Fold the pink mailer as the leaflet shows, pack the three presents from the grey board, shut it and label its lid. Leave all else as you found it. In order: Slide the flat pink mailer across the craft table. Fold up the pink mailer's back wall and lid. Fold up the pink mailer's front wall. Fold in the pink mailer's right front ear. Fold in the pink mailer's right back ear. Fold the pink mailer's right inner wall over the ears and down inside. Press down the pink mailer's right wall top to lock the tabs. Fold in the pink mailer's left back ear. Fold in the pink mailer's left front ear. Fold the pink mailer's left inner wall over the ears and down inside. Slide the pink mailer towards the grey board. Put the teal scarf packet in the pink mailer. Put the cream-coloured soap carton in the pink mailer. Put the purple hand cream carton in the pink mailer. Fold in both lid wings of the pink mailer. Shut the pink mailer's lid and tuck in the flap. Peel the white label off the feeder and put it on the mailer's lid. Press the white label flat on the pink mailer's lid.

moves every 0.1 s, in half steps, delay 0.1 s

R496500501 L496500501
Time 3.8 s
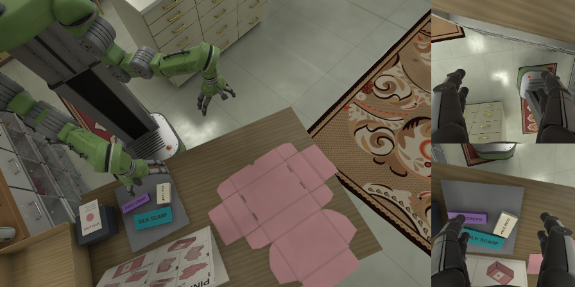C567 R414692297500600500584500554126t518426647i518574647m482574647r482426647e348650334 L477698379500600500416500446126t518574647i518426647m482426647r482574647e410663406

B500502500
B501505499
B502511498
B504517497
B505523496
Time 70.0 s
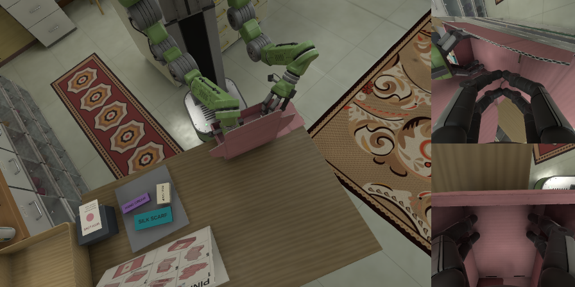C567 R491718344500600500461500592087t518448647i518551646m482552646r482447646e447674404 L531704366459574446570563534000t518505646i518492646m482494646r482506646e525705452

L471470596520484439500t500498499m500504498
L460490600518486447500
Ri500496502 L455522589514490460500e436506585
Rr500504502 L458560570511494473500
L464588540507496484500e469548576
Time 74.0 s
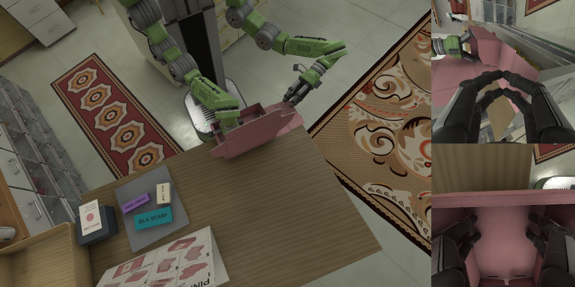C567 R491718344500600500461500592088t518448647i518552647m482551647r482449647e447673404 L553711381432545442535589529000t518505645i518492646m482494646r482506646e536699464

Rr500500501 L525522568490492510500
L527544578487490515500
Rr500500501 L521572561485492517500
Rr500500501 L508596529488494513500
Ri500500501m500502501r500500501 L481594498492496510500i500503499
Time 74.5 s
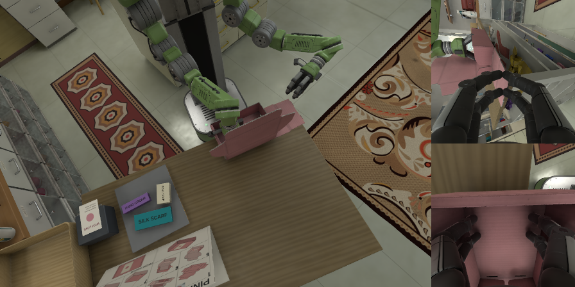C567 R491718344500600500461500592088t518448647i518551646m482550646r482449646e446674404 L558719396433533433524595522000t518505646i518492645m482494646r482506646e533705474

Rm500503501 L446572477495498505500t500498499
Rr500499501 L441524474496500503500
L466470485496500503500
Rr500498501 L490434492
Rm500503500 L498424488498500502500
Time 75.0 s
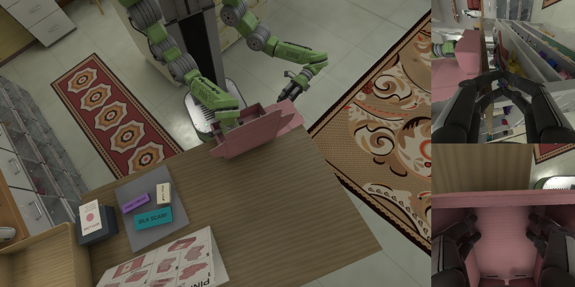C567 R491718344501600500461500592088t518448647i518552647m482551647r482449647e446674404 L550730393432525431518597517000t518505645i518492645m482494646r482506646e527711476

Rr500498501 L496426480498504502500i500502500m500502499r500498499
L492428471498508500500t500502500i500500501m500498500r500502500
Rr500497501 L488432464502510500500t500509501i500494501m500490501r500510501
Rm500504500r500497500 L483434457505514495500t500510501i500493501m500488501r500511501
L478438454507516492500
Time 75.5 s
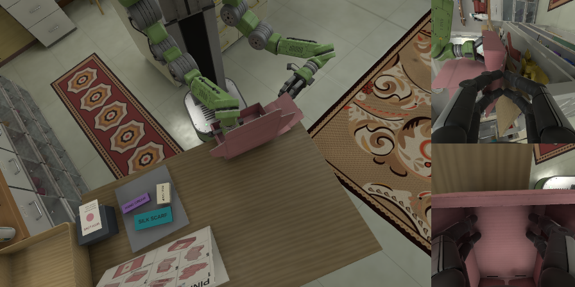C567 R491718344500600500461500592088t518448647i518552647m482551647r482449647e446674404 L548712387429524434518597516001t518508646i518491646m482492645r482509646e530706472

Rr500497500 L471446449508516490500t500508500i500489501m500489501r500509500
L467452450510516488500i500489501m500494500r500505500
Rm500506500 L465462452511516483500t500509500i500484500m500492500r500508500
Ri500500501 L467474462512514481500t500508500i500484500m500493500r500507500
Rm500507500r500500501 L471482471512512481500i500485500m500495500
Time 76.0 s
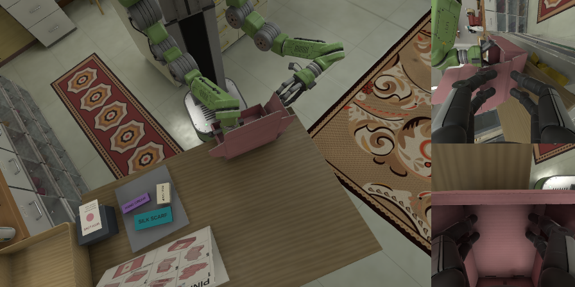C567 R491718344500600500461500592088t518448647i518552646m482550646r482447646e447673404 L541699375423536447530593520024t518520646i518480646m482478647r482522647e535696459

L480490482509508486500
Rm500507500 L490496490505504493500r500501500
Ri500501501r500501501 Li500497500
Li500500501m500501500r500499500
Rm500502500r500502501 Li500501500
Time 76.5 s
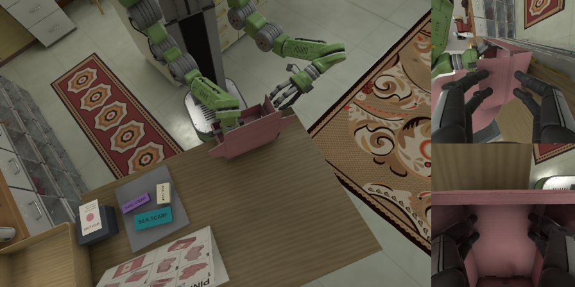C567 R491718344500600500461500592087t518448647i518551646m482555647r482446647e447674404 L537696371424547455541588523043t518527646i518467646m482473647r482527647e536691454

Rm500501500 Li500503501
Rm500499500 Li500504500
Rr500503501 L496500499i500504500
Ri500502501m500498500 Li500504500
Rm500497501
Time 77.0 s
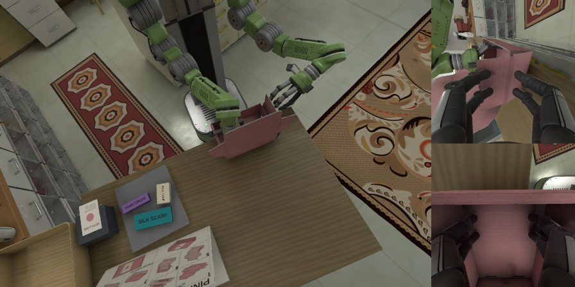C567 R491718344500600500461500592087t518448647i518551646m482556646r482446647e447674404 L537697371424547455540588523039t518527646i518472646m482474647r482526647e536691454

Rr500504501 Li500503501
Rm500496501
Rm500495500 Lt500503500i500497501m500496500r500503500
Rr500505501 L499502494498504500500t500507500i500492500m500493500r500507500
Rm500494500 L498502488496508499500t500502500i500494500m500497500r500503500
Ri500503501m500495500 L492506483496510499500t500506500i500489500m500494500r500506500
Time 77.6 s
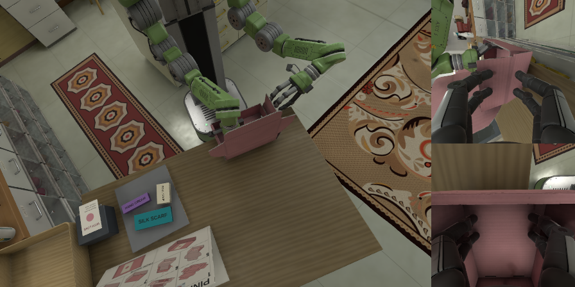C567 R491718344500600500461500592087t518448647i518551647m482554646r482446647e447674404 L537697371424546455541589523040t518529646i518473647m482471647r482528647e536691453

Rr500506501 L484508481495510497500t500502500i500492500m500497500r500503500
L472514481500506490500t500505500i500489500m500494500r500506500
L461514480505502483500t500501500i500495500m500499500r500501500
Rm500497501 L457520482510500471500
Ri500503501r500506501 L462524485515500464500t500497500i500501500m500503500r500497500
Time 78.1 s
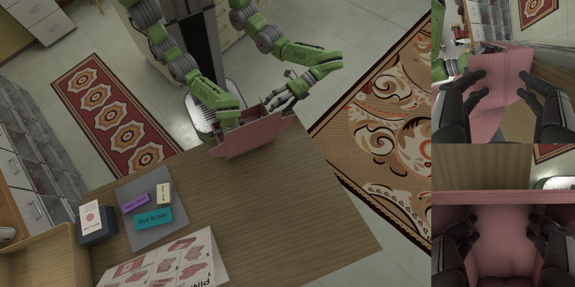C567 R491718344500600500461500592088t518448647i518552646m482551646r482447646e447674404 L533699367424551460548586519058t518535646i518461647m482465647r482535647e535691449

L475522489515500464500t500497500i500504500m500503500r500497500
Rm500498501r500507501 L484518493513500467500
L487512495513498465500
L482512494516498460500i500505500m500501500
Rr500508501 L478512492519500453500i500505500
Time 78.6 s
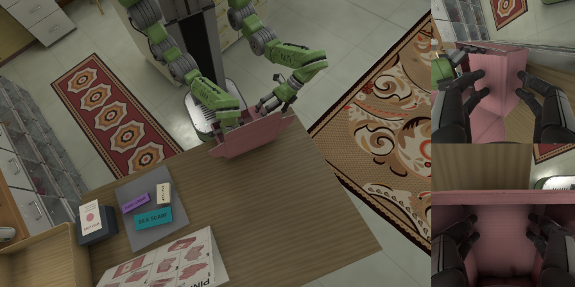C567 R491718344500600500461500592088t518448647i518552647m482551647r482447646e447673404 L527705364443576467571565528055t518532646i518461647m482467647r482532647e528689446

L476510491520500451500t500498500i500505500m500503500r500498500
L478510490520500451500t500496500i500506500m500507499r500493499e454472477
Rm500499501 L484514493519500453500t500494499i500508499m500509498r500491498
Rm500499500r500508501 L491518498516500458500t500493499i500508499m500509498r500490498
L496524499513500465500t500493499
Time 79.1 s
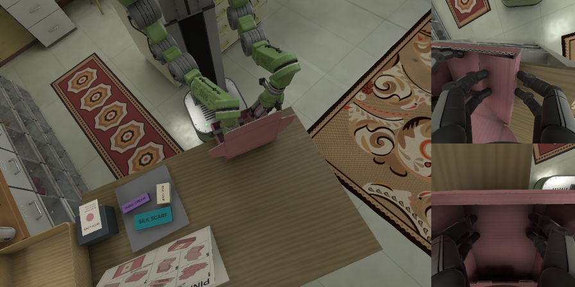C567 R491718344500600500461500592088t518448647i518552647m482551647r482447646e447673404 L524708363476595481589529536047t518530646i518467647m482471646r482529647e517683440

Ri500504500r500509501 L498528500509500476500
L500530500507500484500r500494499
L502530502504500491500t500496499i500503499m500504500r500493499
L502524502505500493500t500496499i500504499m500505500r500492499
Rr500509501 L500516502505502493500t500492498i500510498m500510499r500488498
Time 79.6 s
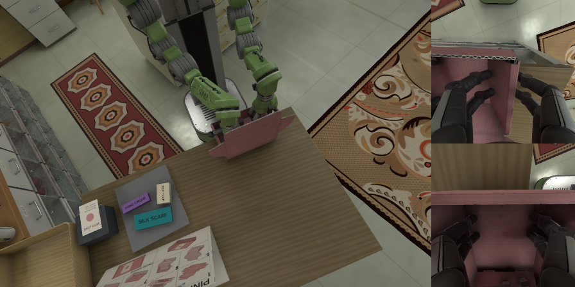C567 R491718344500600500461500592088t518448647i518552646m482552646r482447646e447673404 L525714363501599490593503538034t518524646i518474645m482477645r482523645e512685437

Rm500499501 L500510500504502491500t500492498i500510498m500511498r500488497
Rr500510501 L500508500504500491500t500491498i500510497m500511497r500487496
L498506500504500491500t500492498i500509498m500511497r500486496
L500506500t500491497i500510497m500512496r500485495
Li500511497m500513496r500484495
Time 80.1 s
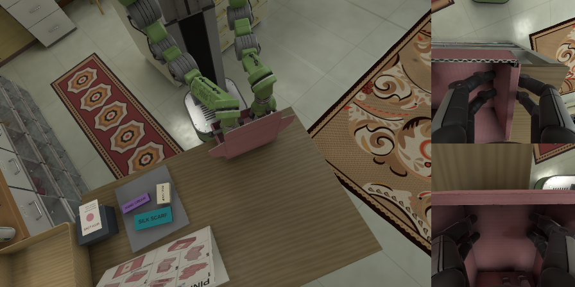C567 R491718344500600500461500592088t518448647i518552646m482552647r482447646e447673404 L526715364510599493593493537022t518519645i518480644m482482644r482519645e510686437

L502508502t500490496i500512496m500514495r500483493
Rm500500501 L502506502t500490496i500513495m500515495r500482493
L502506502t500489496i500514495m500516494r500481492
Rr500511501 Lt500488496i500515494m500517494r500480492
L504506501501500504500t500488495i500516494m500519493r500479491
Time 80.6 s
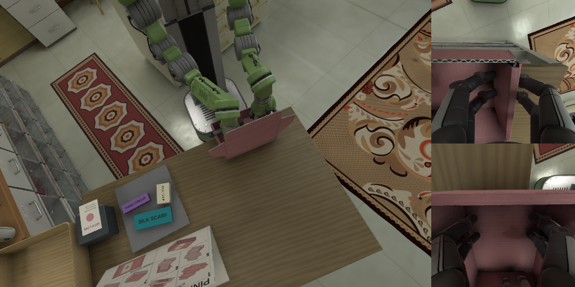C567 R491718344500600500461500592088t518448647i518552646m482552647r482447646e447673404 L526715364510599494593493537020t518518645i518481644m482483644r482518645e510686437

Ri500503501 L505506503499500506500t500487495i500518493m500520492r500478491
L503506504499500506500i500519492m500521491r500478490
L502510502t500487495i500519492m500521491r500478490
L498516500502500498500t500488495r500479490
L493522497504500491500i500511495m500514494r500481491
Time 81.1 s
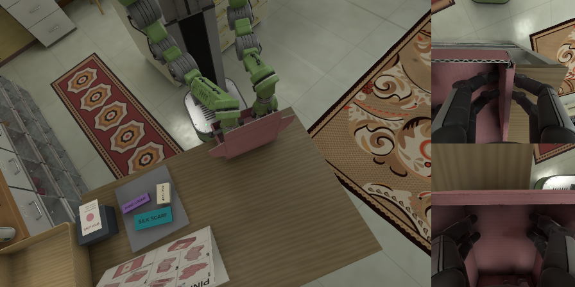C567 R491718343500600500461500592089t518448647i518553647m482552647r482448646e447673404 L527716364508599493593495537005t518511643i518491641m482491642r482511643e511687437

L493528497506500489500t500490495i500512494m500515493r500480491
Rm500501500 L494532499506500489500t500489495i500513494m500518491r500479490
Ri500504500 L494532499t500488494i500514494m500519490r500478489
Ri500505500 L496530499504502499500t500487494i500515494m500520490r500477488
Rm500503500r500507501
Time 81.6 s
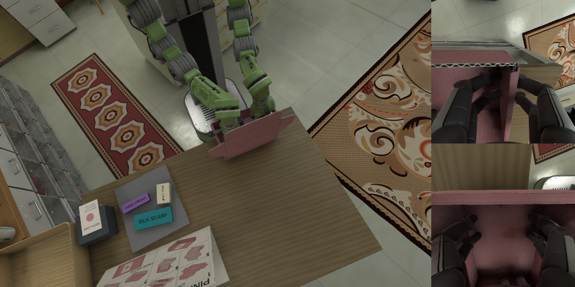C567 R491718344500600500461500592087t518448647i518551647m482550647r482450647e447673404 L527717364518598495591486538003t518511642i518492639m482492641r482511642e508688436

Ri500505500
Rm500503500r500506501
Rm500504500
Ri500506500
Rr500505500 L496534499504500501500
Rm500505500 L496538499506500499500
Rr500504500 L494542499507500496500
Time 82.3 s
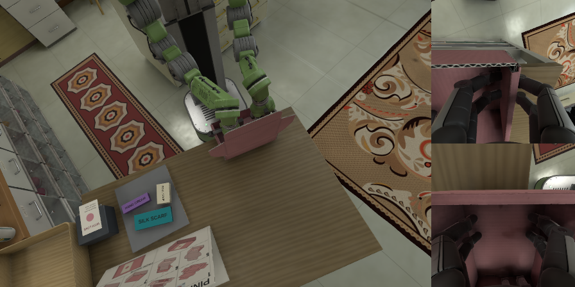C567 R491718344500600500461500592087t518448647i518551647m482550647r482450647e447673404 L527717364519598495591484538003t518512643i518493639m482493640r482512642e508688436

Ri500507500 L496544499507502496500e495518503
Rm500506500r500503501 L496544501e497516505
Lt500485493i500512496m500516493e499518506
Ri500508500
Rm500506500r500502501
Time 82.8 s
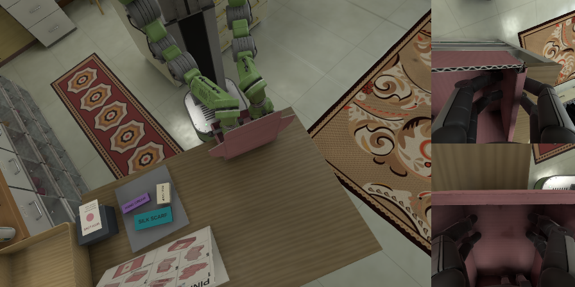C567 R491718344500600500461500592087t518448647i518551647m482551647r482450647e447673404 L527718364523597497591480537003t518513643i518494638m482494639r482514642e507688435

Ri500509499m500506499
hold
hold
Rm500498500r500501500 L498532502502500510500
Ri500510500m500496501 L500524502499500515500
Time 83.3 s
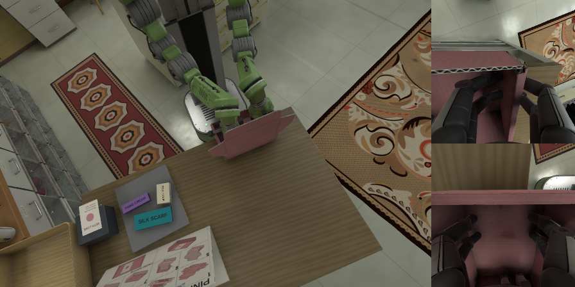C567 R491718344500600499461501592087t518448647i518551646m482557646r482450647e447673404 L527718364522597497591480537003t518513643i518494639m482494639r482513642e507688435

R496522503 L500514502498500521500
R496518503t500501500i500504501m500495501 L500504502497502523500
R496510503i500501501m500494501r500500501 L500498500494502522500i500513494m500517492
R496498503t500502500i500497501m500496501r500501501 L500494500494500518500
R495472503500502500500t500503500m500494500 L498492500496500511500i500515492m500519490
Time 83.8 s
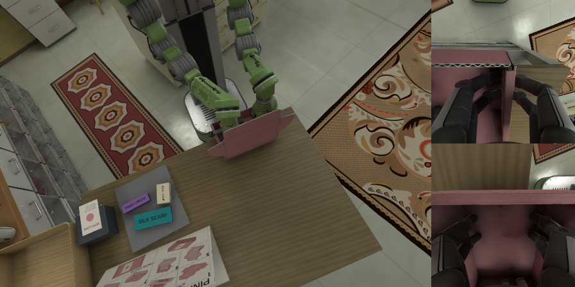C567 R491718344500600500461500592088t518449647i518553646m482554647r482450646e446673404 L527717364507599492593496537004t518512643i518492641m482493641r482512642e510687437

R496440501500504500500t500504500i500493500m500494500r500509500
R496412501t500512499i500480499m500481499r500521498
R495406503498504498500t500516499i500475498m500477499r500526497
R482414502491514494500t500499500i500501500m500501500r500496500 L499500504t500487493i500516491m500521488r500477488
R465432497483528489500t500494500m500509500
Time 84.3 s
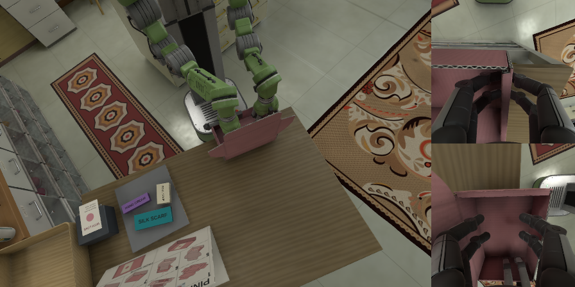C567 R490703344501600500464501593060t518460646i518536646m482537646r482467645e446662404 L527716364504600492593499537004t518512643i518492641m482492641r482512643e511686438

R447456493476542483500
R437476491471552478500t500501500i500502500m500501500r500497500
R437490493471550479500t500499500i500502500m500502500r500497500e457574538 Le499482504
R450496494476542483500m500501500
R471500498486524491500r500498500
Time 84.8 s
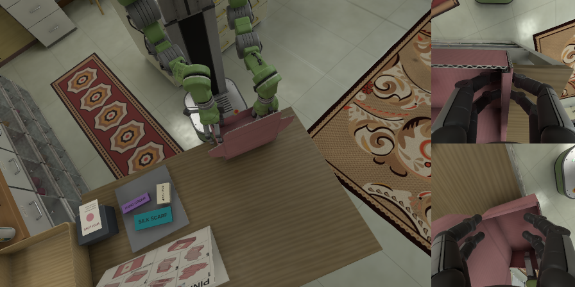C567 R477692341512596473505527596073t518455646i518544647m482544647r482456647e435669414 L527716364504600492593499537004t518512643i518492641m482492641r482512643e511685439

hold
hold
hold
hold
R498500502500500500500
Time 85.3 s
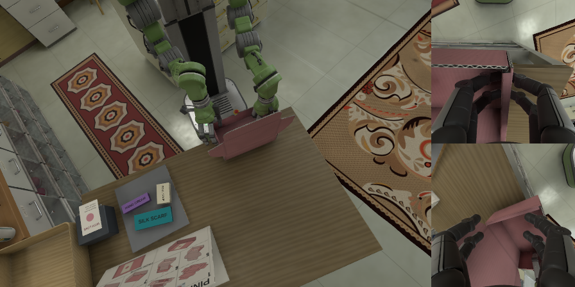C567 R474692340513594468512530595076t518454646i518545647m482546646r482454647e433674416 L527717364504600491593500537004t518512643i518492641m482492641r482512643e511684439

L499498504
L501498506
hold
Lt500488494m500522487r500477489
hold
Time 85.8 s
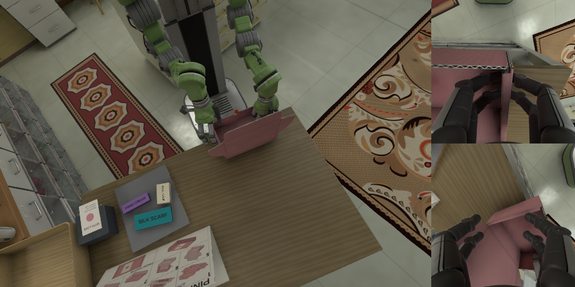C567 R474692340513594468512530595076t518454646i518545647m482546646r482454647e433674416 L527716364504600491593499537004t518512643i518492641m482492641r482512643e511684440

hold
B502498500
B509491500
L498500500 B520481500
B532471500
B540464500
B544460499
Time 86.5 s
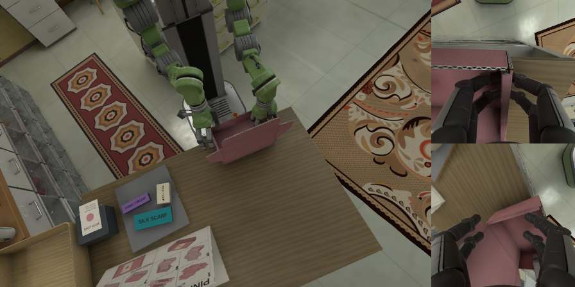C567 R471691332512594468512531594076t518454646i518545647m482546646r482454647e429674406 L524716356504600491593500537004t518512643i518492641m482492641r482512643e508684430

B544460499
B540463499
B534469500
B525477500
B514488500
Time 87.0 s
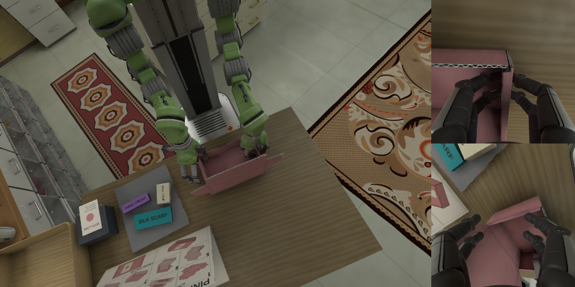C567 R460692302513594469513530595076t518454646i518545647m482546646r482454647e419674379 L513717327504600492593499537004t518512643i518492641m482492641r482512643e498684403

Li500517490m500522486
hold
hold
hold
hold
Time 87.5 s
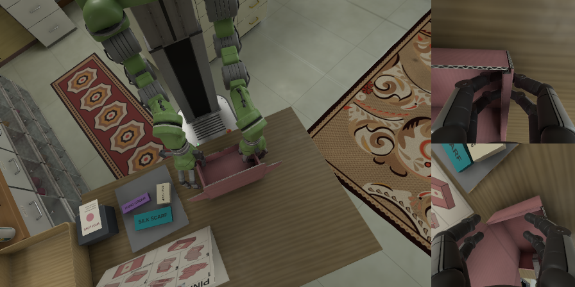C567 R459691300513594468513530594076t518454646i518545647m482546646r482454647e418674375 L512716324504600491593500537004t518512643i518492640m482492641r482512643e496684399

hold
hold
hold
hold
hold
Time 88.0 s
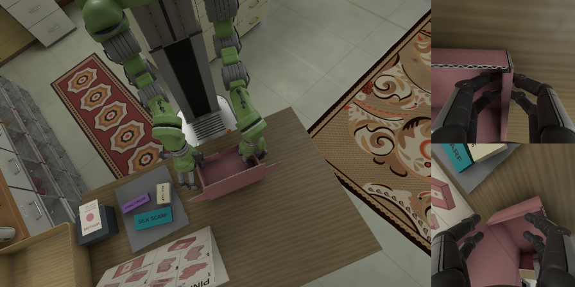C567 R459692299513594468513530595076t518454646i518545647m482546646r482454647e418674375 L511717323504600491593499537004t518512643i518492640m482492641r482512643e496684398

Lt501490496i500515492m500521488r500479490
L500498502t500493498i500510495m500515492r500485494
L500498502500502502500t500498499i500504498m500505497r500495498
L500496502t500500499i500499500m500499500r500499500
Lt500501499r500501500
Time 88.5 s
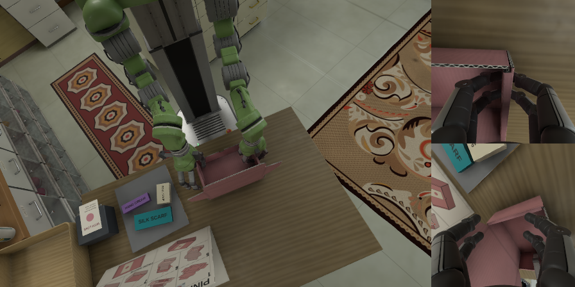C567 R459692299513594468513530595076t518454646i518545647m482546646r482454647e418674375 L512716323504600492593500536005t518513644i518492641m482492641r482512643e496684398

L501494504t500501500i500499500m500499500r500501500
L500492502t500502500i500499500m500499500r500502500
L500486502t500505501i500495501m500494501r500505500
L500462502t500508502i500490503m500489503r500509502
L501440504t500507502i500489504m500489504r500509502
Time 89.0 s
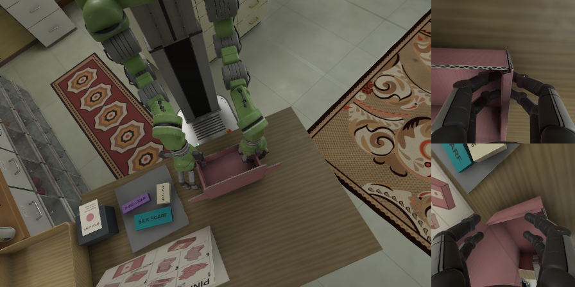C567 R459692299513594468513530595076t518454646i518545647m482546646r482454647e418674375 L512715323503600492593500536011t518516644i518489642m482489642r482515644e497683398

L498428502t500505502i500490504m500491503
L498434502t500503501m500494502r500503501
L498458502t500502501i500496501r500502501
hold
Lt500501500
